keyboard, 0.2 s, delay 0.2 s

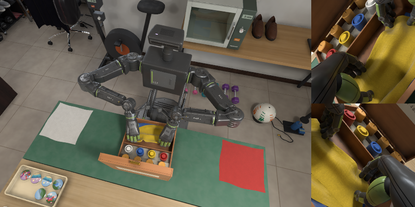R -101 1078 450, 2 100 -6, 18 -6 -98, 29, tips 15 25 125, 21 69 126, 4 70 125, -13 70 122, -28 72 109. L 69 1077 435, 6 99 10, 53 -12 84, 44, tips 15 -17 125, 21 -76 125, 4 -77 125, -13 -77 122, -28 -79 110. Base. Camera 1864, 1 84 54, 100 -1 0

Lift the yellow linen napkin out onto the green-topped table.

L> d1 w3
